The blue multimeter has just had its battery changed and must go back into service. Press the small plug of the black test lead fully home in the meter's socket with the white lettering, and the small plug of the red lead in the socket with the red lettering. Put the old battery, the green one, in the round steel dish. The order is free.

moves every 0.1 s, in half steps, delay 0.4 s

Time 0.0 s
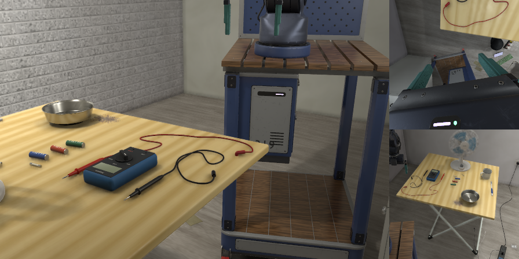C519 R534529511500600500402500520110e565377589

hold
R492504499500506500500
R480508495500514500500
R453520491500526500500
R425530485500538500495
R399540481500544500500
R384546478500548500484
R378548478500548500500
R378550476500548500476
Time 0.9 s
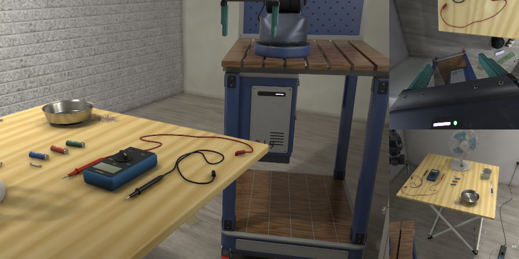C519 R531530510500600500404500527110e564378587

R376550476500548500500
R378550476500548502488
R376550476500550502500
R378548476500548502489
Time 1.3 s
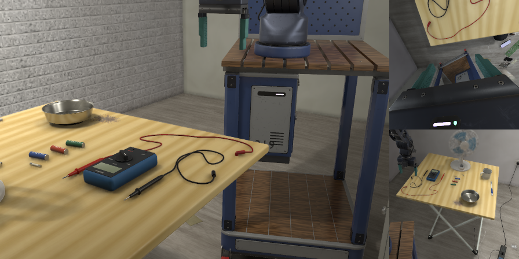C519 R513538506500600500414500551094e556383575

R376548476498548500500
R378548476498548500489
R378550476500548500500
R378550476500548502488
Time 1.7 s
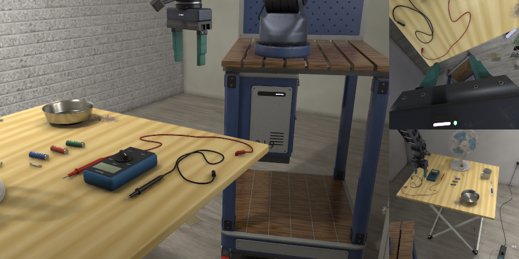C519 R492546502500600501432500574070e545391562

R378550476500548502500
R376550478500548502492
R376550476500548500500
R376550476498548500500
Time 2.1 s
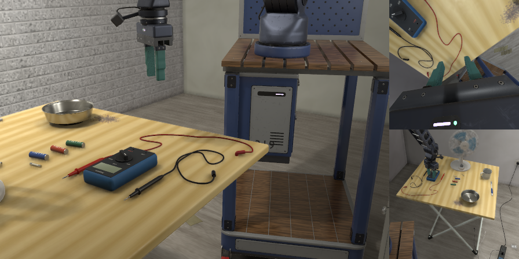C519 R471554498501600500456500590048e534402552

R378550476498548502500
R380554478498550502500
R394560477500548502500
R409568484500548500500
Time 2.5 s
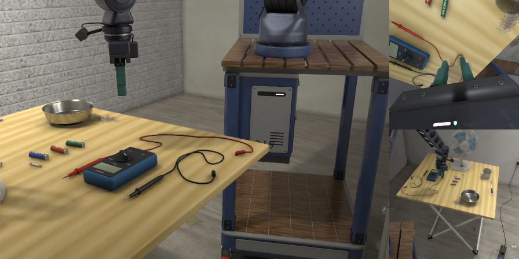C519 R451563493500600501483499599028e523415542

R439566488500540500500
R466558494500530500500
R488540497
hold
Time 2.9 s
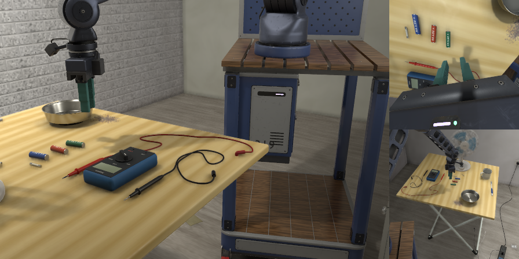C519 R433571490500600500508500600028e512430535

hold
R502500500
hold
hold
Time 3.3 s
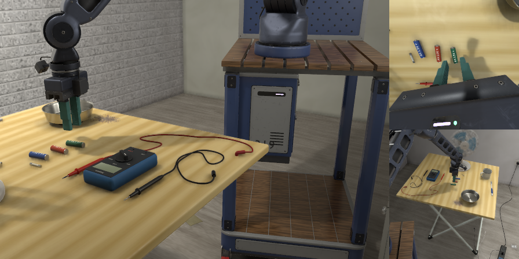C519 R422582488501600500531499595028e507442530

hold
R502512500500502500500
R502524502
R504542502500504500500
R504550502
R502546500
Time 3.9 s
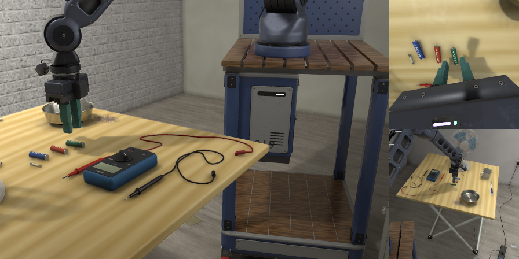C519 R422583488500600500532500595028e506442530

R502536500
R500518500
hold
hold
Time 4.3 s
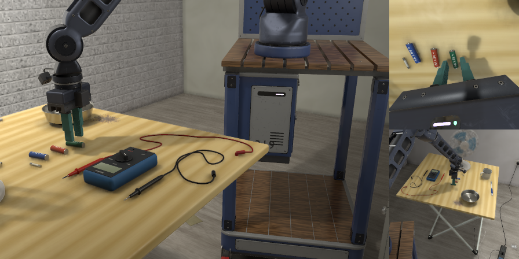C519 R423589488500600500533500594028e505445528

R500500500500500500472
hold
hold
hold
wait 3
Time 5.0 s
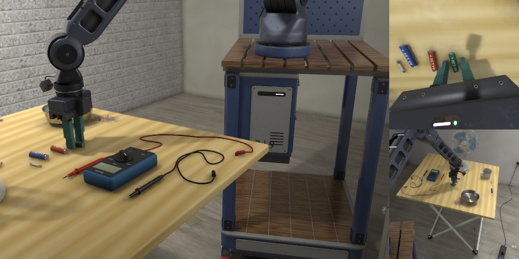C519 R423594488500600500533500594028e504448527

hold
R500484500
R500466502
R498440504
R497424510
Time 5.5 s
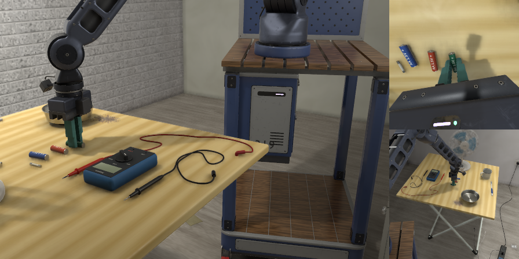C519 R423594488500600500533500594013e504448527

R493422520500496500500
R488432535500494500500
R483450551500492500500
R478462566500492500500
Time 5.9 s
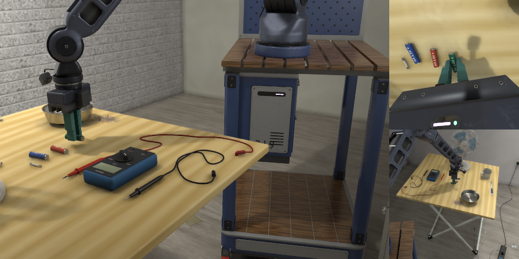C519 R423588488500600500533500594013e505445528

R471478582500492500500
R466488598500492500500
R461496615500492500500
R458498625500490500500
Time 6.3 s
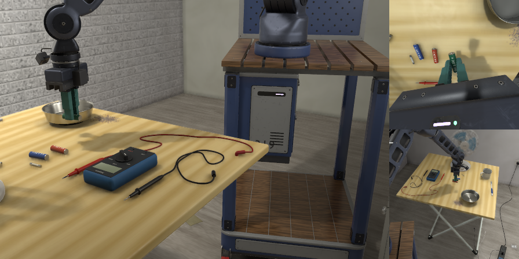C519 R421577494500600500530500595013e507437533

R458498625500490500500
R460504619502492500500
R465510603500492500500
R472522586500492500500
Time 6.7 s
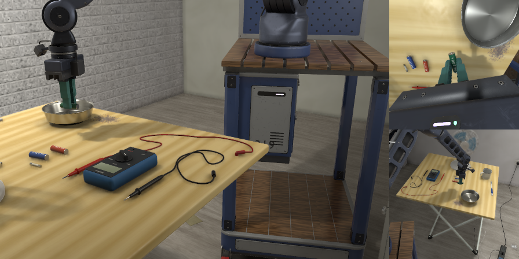C519 R415575511500600500526500597013e502432542

R478536566500492500500
R485548547500492500500
R490558531502492500500
R493562518500492500500
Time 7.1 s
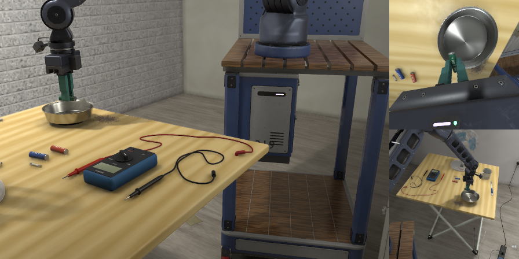C519 R408576530500600500520500598013e495429552

R498554506500494500500
R500538502
R500520500500498502500
hold
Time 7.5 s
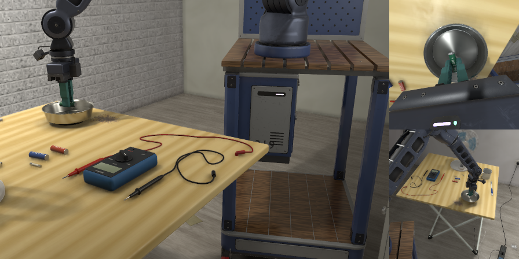C519 R405582538500600500516500599013e489432556

hold
hold
R500502500500500500517
hold
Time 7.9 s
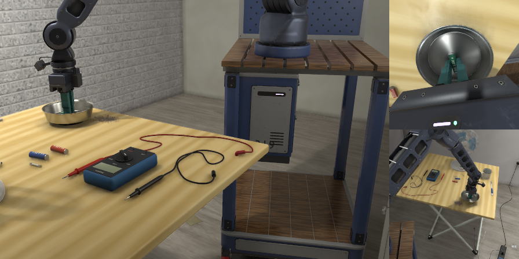C519 R405590539500600500513500599013e485436556

hold
hold
hold
hold
R500484500
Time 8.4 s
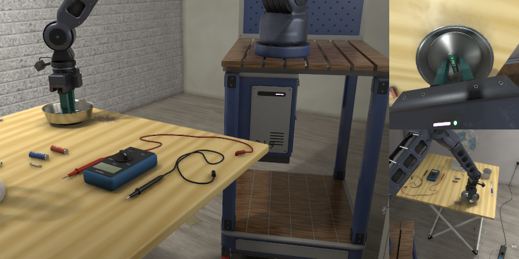C519 R405590539500600500513500599030e485437556

R502466500
R510440495
R521424489
R542428475500496500500
R566442462500494500500
R589466448500492500500
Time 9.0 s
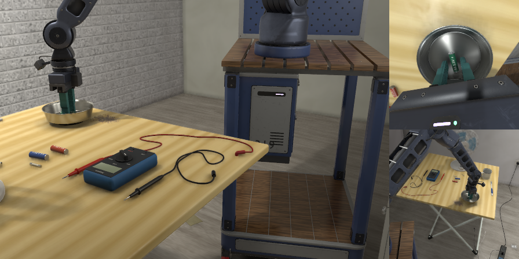C519 R405588539500600500513500599030e486435556

R606482439500492498497
R616494432500490498500
R620498430500490498500
R622500430500490500500
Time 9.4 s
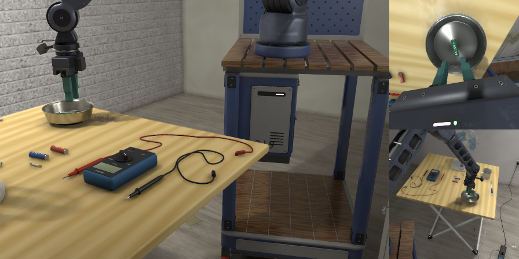C519 R409578537500600500512500599030e494426556

R622500430500490500500
R622498430500490500500
R620500430500492500500
R620498430500492500500
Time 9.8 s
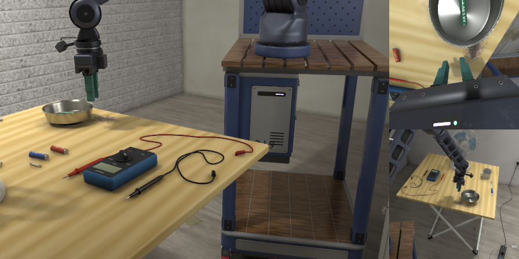C519 R429575525500600500506500600027e505419552

R620500432500490500497
R622500430500490500500
R622500430500490500500
R622500430500490498500
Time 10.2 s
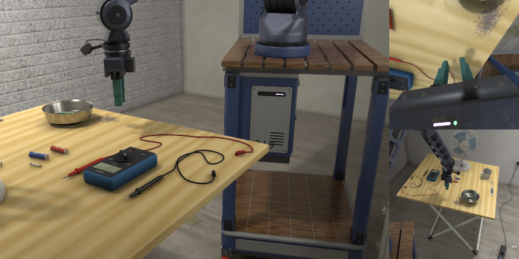C519 R450574513500600500500500600027e517415546

R620498430500490498497
R620500430500490498500
R622500430500490500500
R620500432500490500500
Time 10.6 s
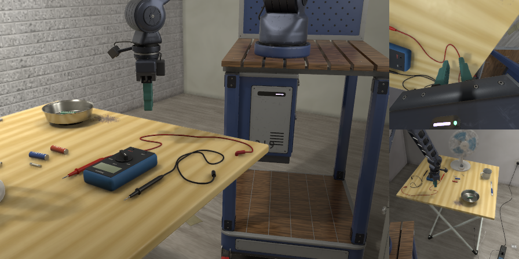C519 R471575502499600500495500600024e530412541

R620500432500490500500
R620502430500490500500
R618506432500490500500
R604520439500490500500
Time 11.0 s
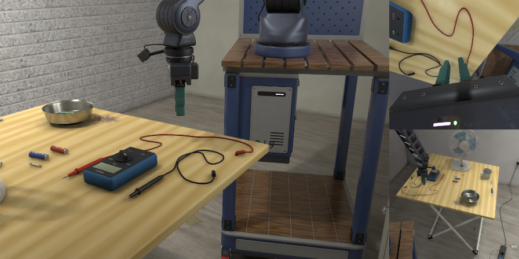C519 R489574491500600500490500599021e542411536

R583534452500492500500
R552546471500494500500
R525544486500496500500
R506530496
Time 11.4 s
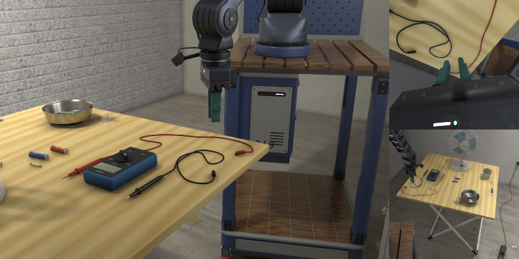C519 R512575478500600500483500599021e555411531

hold
hold
R500500500
hold
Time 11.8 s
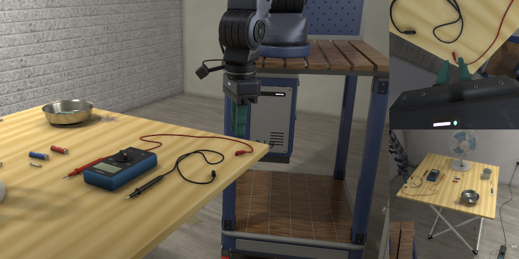C519 R523580472500600500480500598021e561416526

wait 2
R500512500
R500524500
R500542500
R500552502500502500500
R500548502
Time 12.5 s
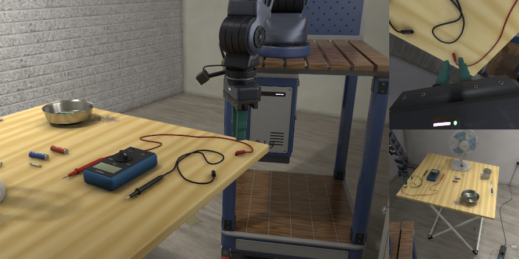C519 R523583472500600500479500598021e560417525

R502536502
R502518500
hold
hold
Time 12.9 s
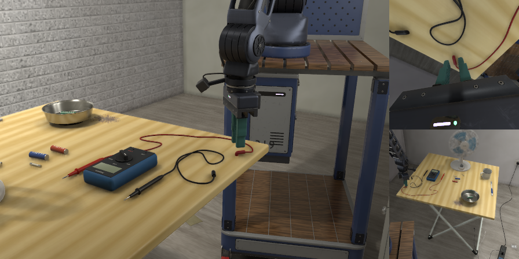C519 R523589472500600500479500598021e558421522

R500500500500500500479
hold
hold
hold
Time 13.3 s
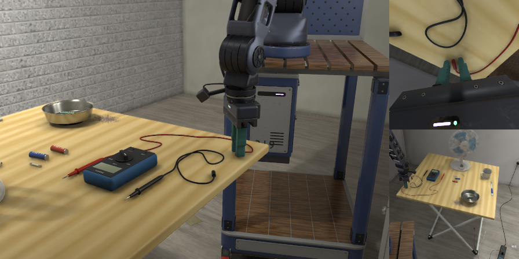C519 R523594472500600500480500598021e557424519

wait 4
R500484500
R500466500
R498440500500496500500
R494424498500490500500
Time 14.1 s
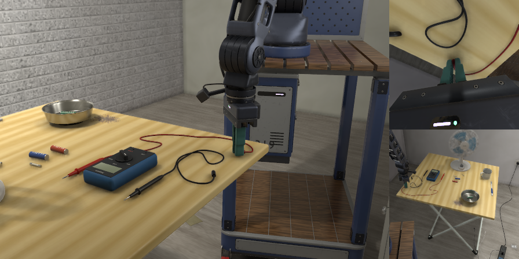C519 R523594472500600500480500598007e557424519

R484418497500480500500
R472424496500472500500
R453440493500466500500
R441456492500466500500
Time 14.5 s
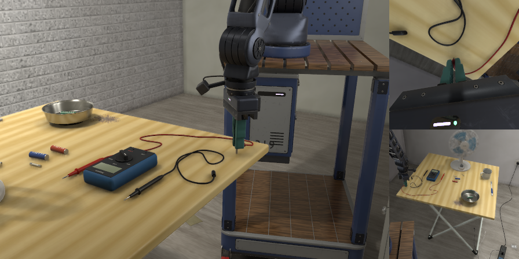C519 R523589472500600500479500598007e558421522

R423472489500466500500
R409482488500466500500
R389492485500466500500
R375496484500466500500
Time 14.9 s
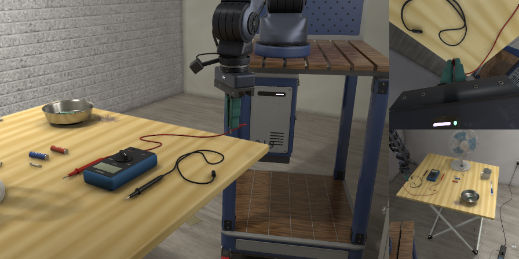C519 R518575471500600500463500593007e558413529

R364500481500466500500
R362500481500466500500
R362502481500466500500
R369506483500464500500
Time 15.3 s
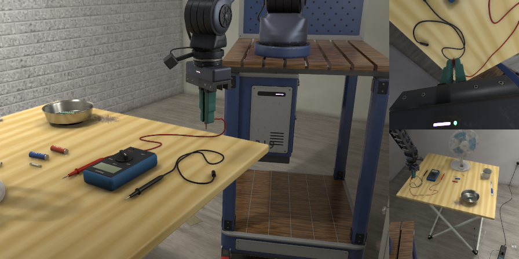C519 R502572469500600500445500584007e548413531

R385514484498466500500
R409522488498466500500
R441530492498474500500
R470532496500482500500
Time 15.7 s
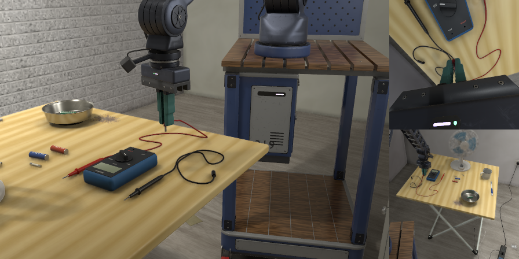C519 R479573465500600500430500571007e532420532

R490524499500490500500
hold
R500502500
hold
